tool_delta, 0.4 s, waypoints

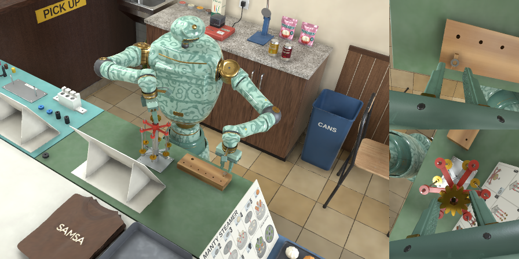R -116 1075 1390, 16 99 3, 18 0 -98, 49. L 225 1271 1277, 0 100 1, -84 0 54, 30. Base. Camera 1356, 4 63 77, 100 -6 0

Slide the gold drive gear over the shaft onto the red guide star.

R496500526500500500490 L500500500 B500500500
